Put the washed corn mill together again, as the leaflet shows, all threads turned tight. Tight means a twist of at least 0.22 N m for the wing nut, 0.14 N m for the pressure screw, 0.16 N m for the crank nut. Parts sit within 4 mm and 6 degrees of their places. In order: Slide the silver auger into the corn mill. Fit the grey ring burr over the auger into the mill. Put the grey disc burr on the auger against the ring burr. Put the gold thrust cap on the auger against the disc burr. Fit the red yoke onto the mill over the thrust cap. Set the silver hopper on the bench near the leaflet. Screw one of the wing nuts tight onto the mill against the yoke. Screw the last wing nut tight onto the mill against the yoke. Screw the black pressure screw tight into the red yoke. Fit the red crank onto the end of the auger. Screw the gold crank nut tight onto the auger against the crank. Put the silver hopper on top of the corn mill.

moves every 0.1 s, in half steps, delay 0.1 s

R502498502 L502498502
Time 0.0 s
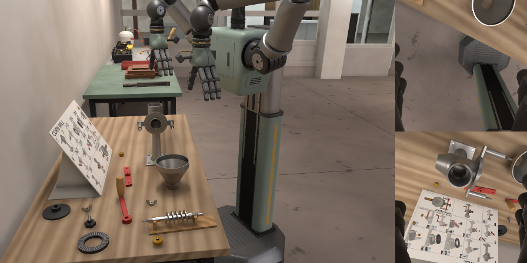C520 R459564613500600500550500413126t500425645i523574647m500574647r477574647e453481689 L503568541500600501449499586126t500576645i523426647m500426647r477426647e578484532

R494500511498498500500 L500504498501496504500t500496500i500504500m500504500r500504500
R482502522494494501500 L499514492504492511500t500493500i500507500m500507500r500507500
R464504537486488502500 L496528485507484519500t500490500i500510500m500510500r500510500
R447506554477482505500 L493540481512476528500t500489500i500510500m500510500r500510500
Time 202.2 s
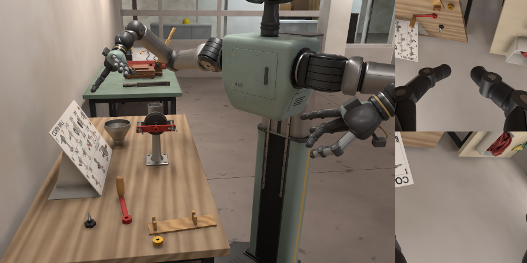C520 R417566564486551415573447456126t500414638i523583641m500584641r477584641e472565672 L568573432426565513496516401022t500520644i523401632m500481647r477398629e676547473

L513492482
hold
hold
hold
hold
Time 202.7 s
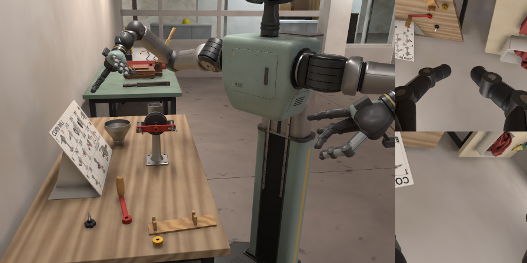C520 R417566564486551415573447456126t500414638i523583641m500584641r477584641e472565672 L571572428426566513497515401022t500520644i523401632m500481647r477398629e675546472

L502500500
L502500502
hold
L501498504500498500500
L502498502
L502498502500500500500
hold
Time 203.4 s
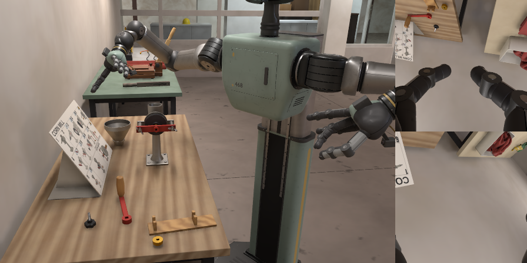C520 R417566564486551415573447456126t500414638i523583641m500584641r477584641e472565672 L571572428426566512497515401022t500520644i523401632m500481647r477398629e675546473

Rt500502501i500503499m500499501r500502499
Rt500505503i500507496m500496503r500507497
Rt500508505i500513492m500493505r500510495
Rt500509506i500516490m500492505r500513492
Rm500493504
Ri500507495r500508494
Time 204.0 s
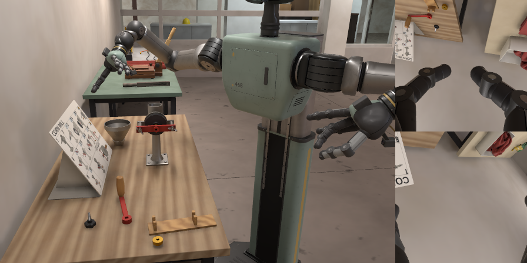C520 R417566564486551415573447456126t500419642i523596634m500578645r477594636e472565672 L570572428426566512497515401022t500520644i523401632m500481647r477398629e675546472

Rr500506496
hold
Rt500502500m500499500
R501508494t500505500m500495500
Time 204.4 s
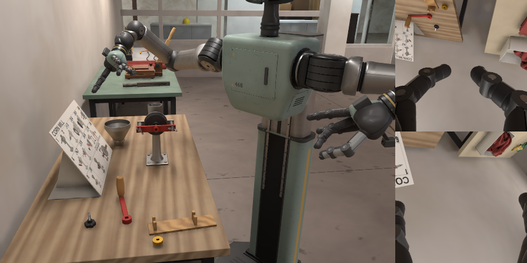C520 R417566564486551415573447456126t500424645i523602630m500574647r477603629e472565672 L570572428426566512497515401022t500520644i523401632m500481647r477398629e675546472

R501518482t500508500m500492500
R500526472504500501500t500510500m500490500
R501530468508500499500t500510499m500490499 L502500500
R501530466512500500500t500509499m500490499
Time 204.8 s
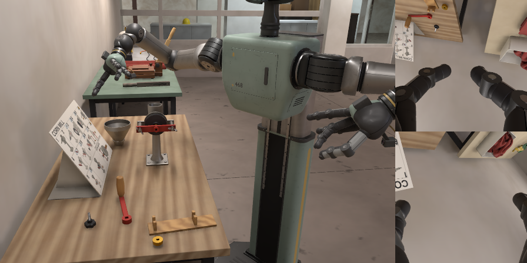C520 R417570560486552416573448456116t500432646i523602630m500566647r477601630e471563672 L571572428426566512497515401022t500520644i523401632m500481647r477398629e675546472

R502532464514500500500t500508500m500489500
R502530464514500500500t500506500m500489500
R499530465514500498500t500506500m500489500
R500530464516498499500t500507500m500488500
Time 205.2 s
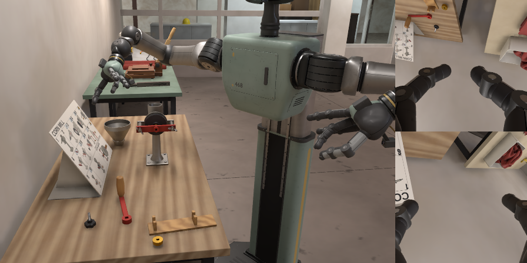C520 R417577552487561422573452451094t500441645i523602630m500553647r477601631e465557668 L571572428426566512497515401022t500520644i523401632m500481647r477398629e675546472

R500530464516498499500t500508500m500488500
R500530464516500499500t500508499m500488500
R500530464518500499500t500509500m500488500
R500530464518498501500t500509500m500488500
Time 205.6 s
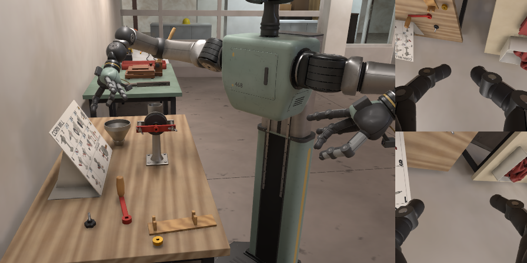C520 R416584544489570430572457446073t500448645i523602630m500539647r477601631e455547661 L571572428426566512497515401022t500520644i523401632m500481647r477398629e675546473

R500530464518498499500t500509500m500488500
R498532463518500499500t500509500m500490500
R498532463518500499500t500509500m500495500e463454436
R498530461518498499500t500510500m500496500
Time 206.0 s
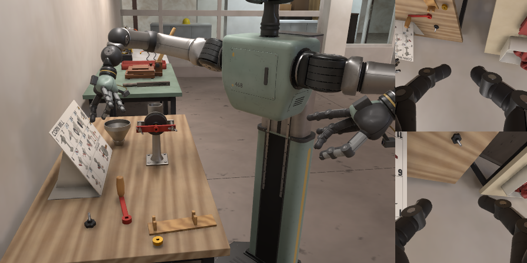C520 R415592536490580440573465441050t500458645i523602630m500526647r477601631e446538649 L571572428426566512497515401022t500520644i523401632m500481647r477398629e675546473

R498528461520498499500t500511500
R498532463520498499500t500512500
R498532463518498499500t500502499m500496499
R498530463516498499500t500511497i500499501m500482494r500499500
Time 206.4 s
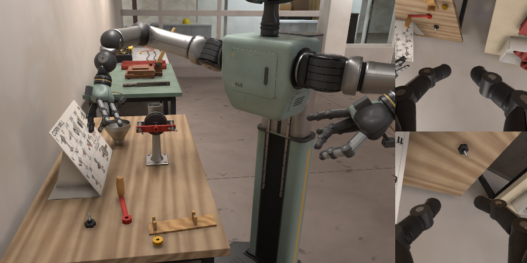C520 R415599527492588453573473437036t500469645i523602630m500522647r477601631e439529633 L571572428426566512497515401022t500520644i523401632m500481647r477398629e675546473

R498530463518498499500t500503500i500501499m500501500r500501499
R498530463518498499500t500504500m500504501r500502498
R498532461516498499500t500502501i500501499r500503498
R496532463516498499500r500504496e495484414
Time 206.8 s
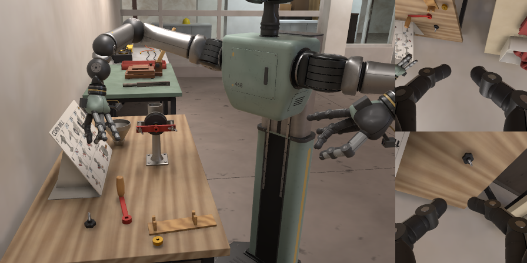C520 R414606519494594465574481436025t500474644i523602630m500518645r477599632e435525615 L571572428426566512497515401022t500520644i523401632m500481647r477398629e676546473

R498530463516498499500r500503497
R498530463514498498500i500502498
R498532463514498498500
R497532465514498498500
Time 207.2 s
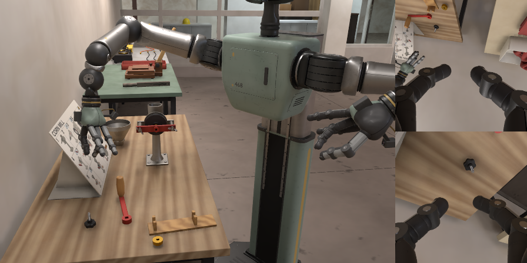C520 R413613510496597477575487435027t500476645i523601631m500521646r477602629e434523597 L571572428426566512497515401022t500520644i523401632m500481647r477398629e676546473

R499534465514498500500
R499534465512498500500
R499534465510498500500
R499534467510498498500
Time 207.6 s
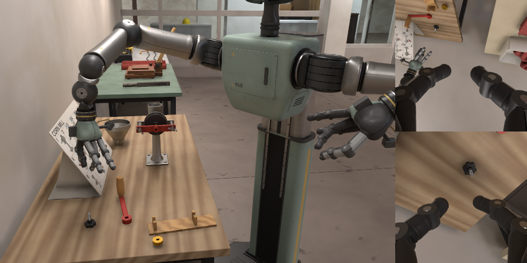C520 R412621502498599488576494435027t500476645i523601631m500521646r477603629e436525579 L571572428426566512497515401022t500520644i523401632m500481647r477398629e676546473

R499538469510498498500
R501540470510498500500
R502540474508498499500
R501542478506498499500
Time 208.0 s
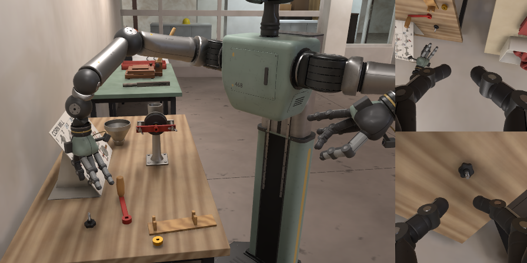C520 R412630495500600496577498436027t500476645i523601631m500521646r477603629e440531563 L571572428426566512497515401022t500520644i523401632m500481647r477398629e676546473

R501544482506498501500
R500546488
R501548496
R500542502
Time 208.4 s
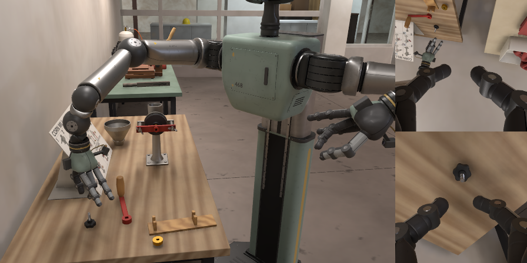C520 R412639490500600500577500437027t500476645i523601631m500521646r477603629e445539553 L571572428426566512497515401022t500520644i523401632m500481647r477398629e676546473

R501534504
R500520502
hold
hold
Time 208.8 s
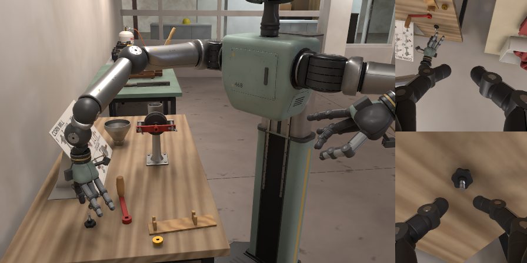C520 R412647490500600500577500437027t500476645i523601631m500521646r477603629e446544551 L571572428426566512497515401022t500520644i523401632m500481647r477398629e676546473

R501498504
Rt500501500i500502498
R501504504
R503512505t500504499i500501499m500494499r500498502
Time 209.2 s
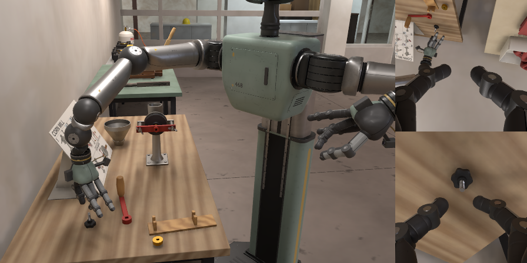C520 R412647490500600500577500437027t500476645i523601631m500521646r477603629e445544551 L571572428426566512497515401022t500520644i523401632m500481647r477398629e676546473

R505524505t500502500i500502498m500498500r500500501
R503534505t500503499i500502498m500496499
R503538505t500500501m500501501
R502530502t500501500m500498500
